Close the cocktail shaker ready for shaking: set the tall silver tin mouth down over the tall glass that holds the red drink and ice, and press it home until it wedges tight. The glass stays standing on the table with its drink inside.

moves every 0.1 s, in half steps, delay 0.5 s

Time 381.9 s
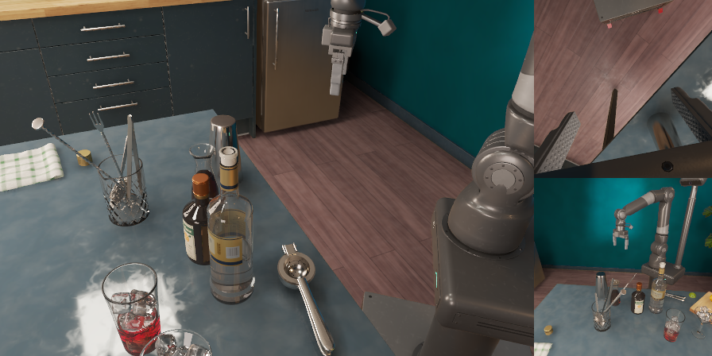C536 R545606492500600500474500403110e623517437

hold
R490500499500502500500
R476500499500504500500
R451502499500508500500
R427504500500512500500
R409504499500516500500
R399504498500518500500
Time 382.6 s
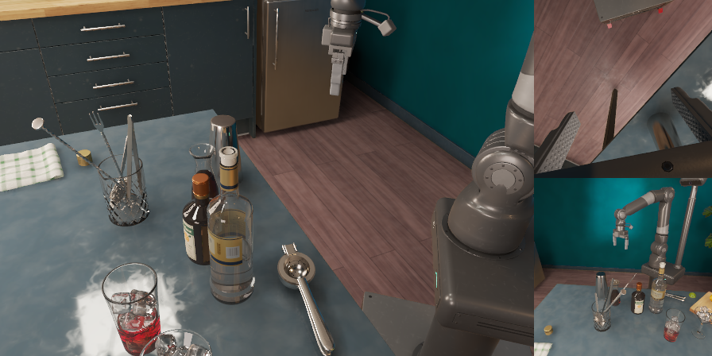C536 R545606492500600500474500403110e623517437

R395506499500518500500
R395510499500518500500
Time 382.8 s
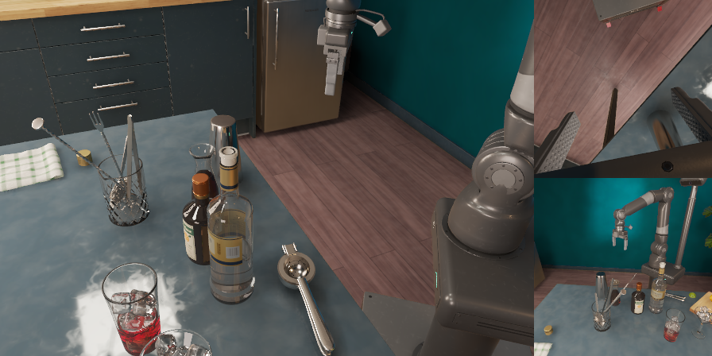C536 R541606492500600500472500404110e622518438

R395512499500518502500
R395514499500518502500
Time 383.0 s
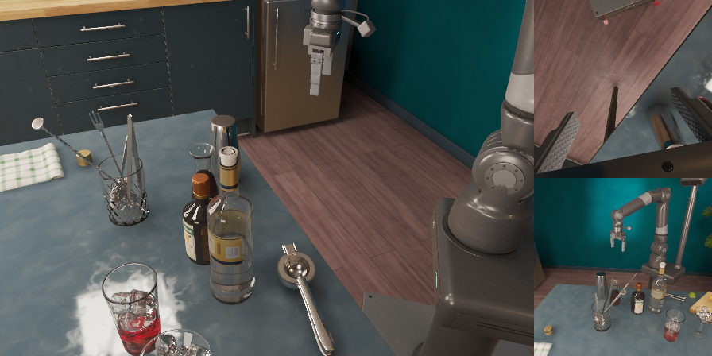C536 R533607492500600500467500405110e616518441

R397520499500518502500
R401530498500518500500
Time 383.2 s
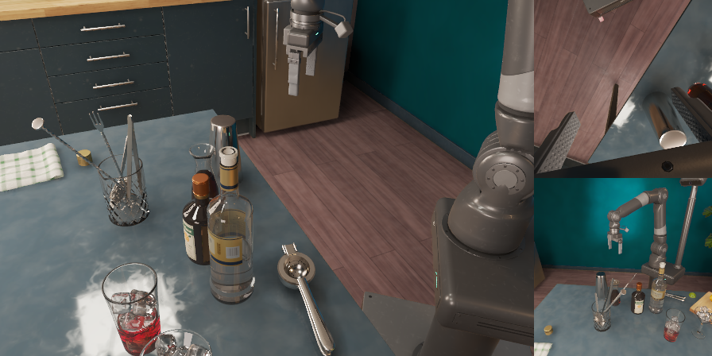C536 R522607491501600500461500408110e608519445

R411544499500518500500
R425556499500516502500
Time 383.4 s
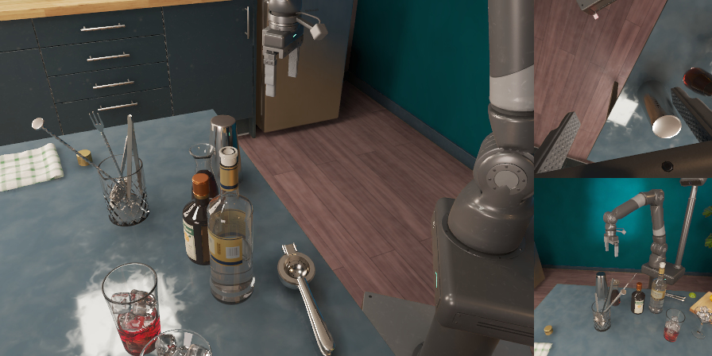C536 R510608491501600500455500411110e599521450

R449554499500514502500
R476544501500510502500
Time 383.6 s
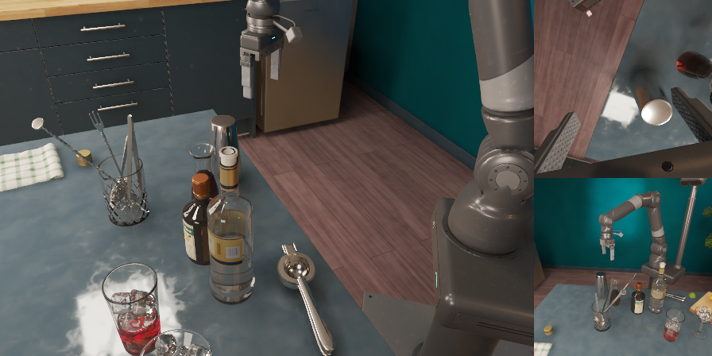C536 R499610491500600500449500414110e590525453

R490526501
R498510500500502500500
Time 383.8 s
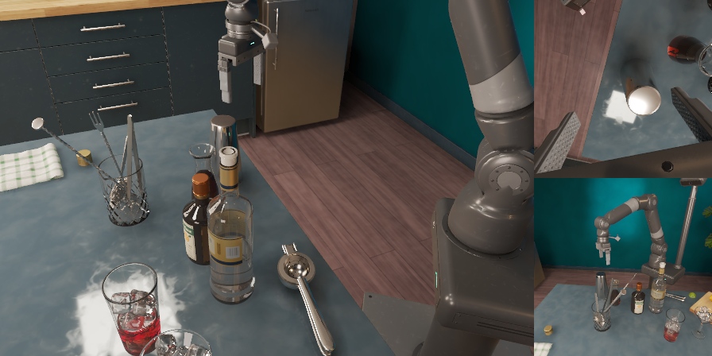C536 R489614491501600500443501418110e581529456

R500502500
hold
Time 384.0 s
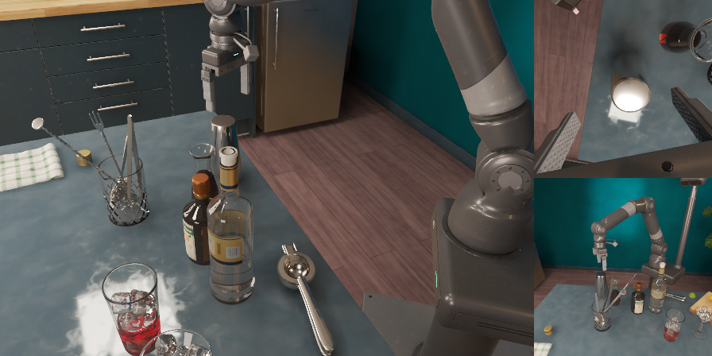C536 R481620491501600500438500421110e573533457

hold
R500506500
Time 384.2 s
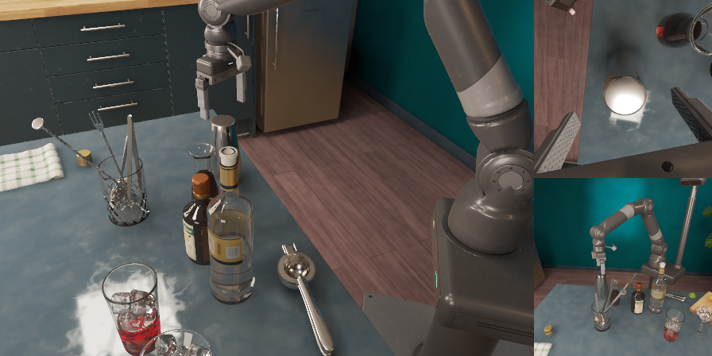C536 R479624491500600500436500423110e569536458

R500518500500500500482
R500540500
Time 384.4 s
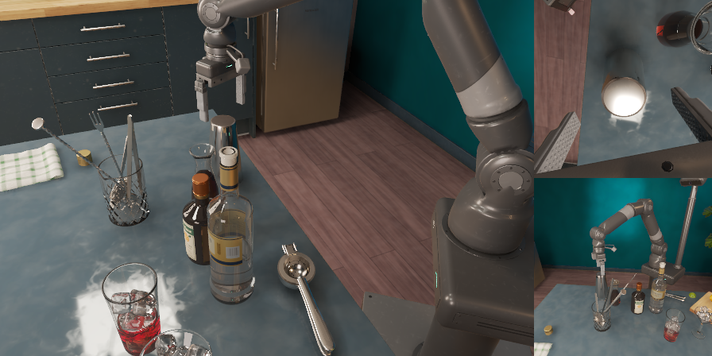C536 R479625491501600500435500424110e569536458

R500560500
R500574500
R500578502
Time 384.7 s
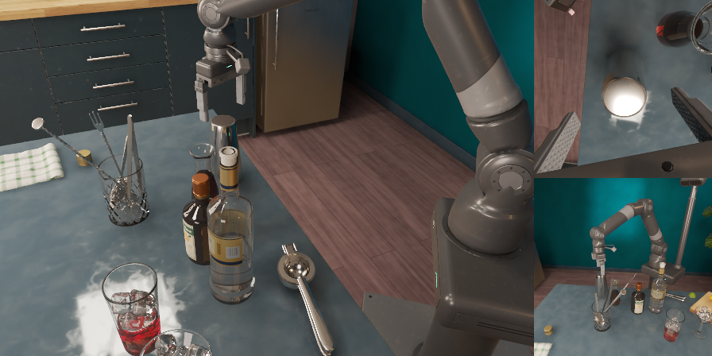C536 R479625491500600500435500424110e569536458

R500572500
R500556500
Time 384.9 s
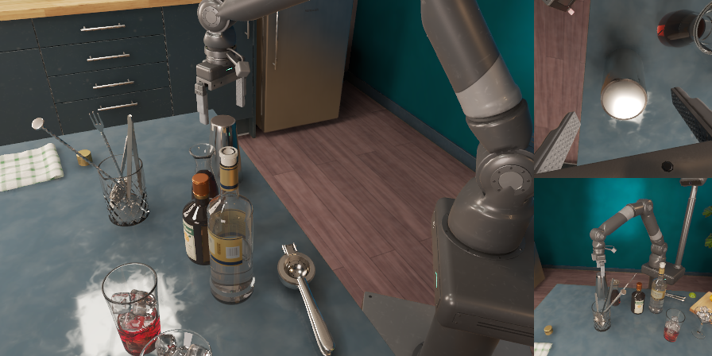C536 R479628491500600500435500424110e568537459

R500540500
R500528500
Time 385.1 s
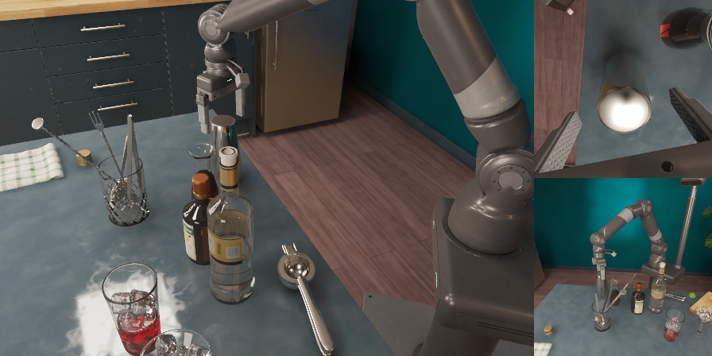C536 R479635491501600500435500424102e566538459

R502516500
R502506500
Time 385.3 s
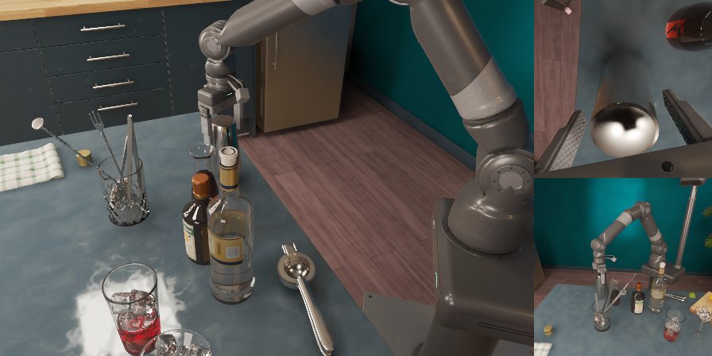C536 R479643491501600500435500424092e564540460

hold
R500500500500500500469
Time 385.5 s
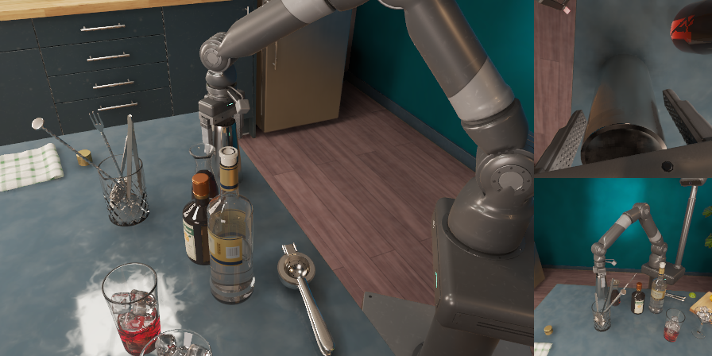C536 R479649491501600500435500424092e561542461

hold
hold
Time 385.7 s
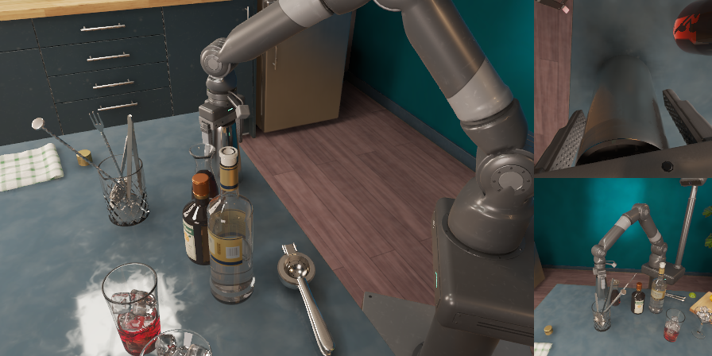C536 R479652491501600500435500424092e560543462

hold
hold
hold
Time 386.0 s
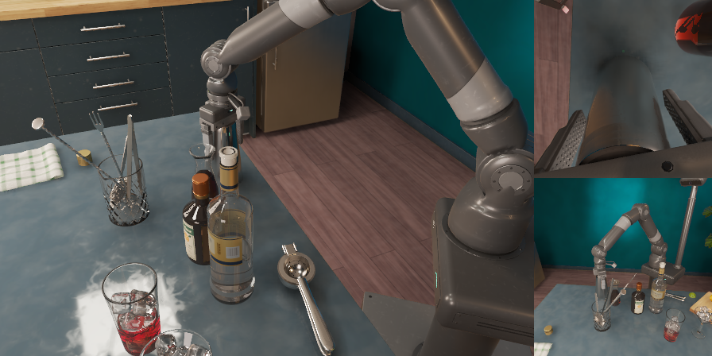C536 R479652491501600500435500424092e560543462

hold
hold
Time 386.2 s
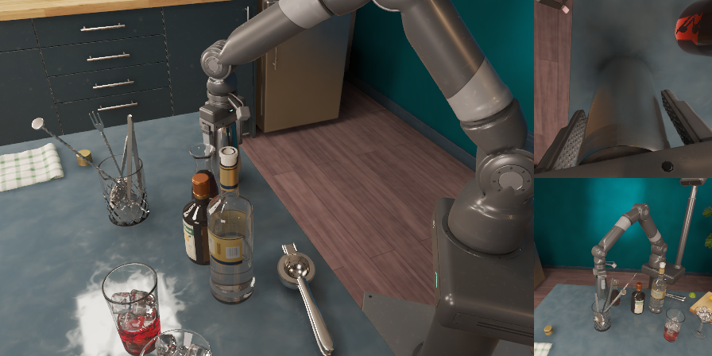C536 R479652491501600500435500424084e560543462

R500482500500498502500
R500462500500494502500
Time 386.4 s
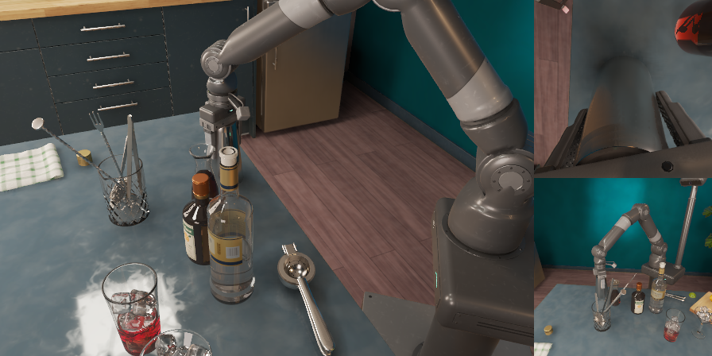C536 R479652491501600500435500424077e560543462

R502434502500490500500
R506412499500488498500
R510394497500486500500
R511390494500486500500
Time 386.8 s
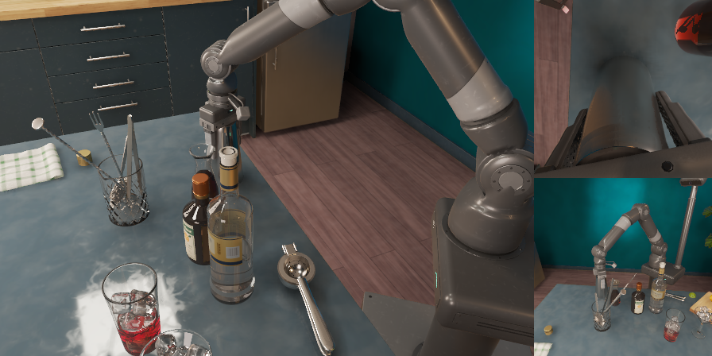C536 R479652491501600500435500424076e560543462

R510390488500486500500
R507392479500486500500
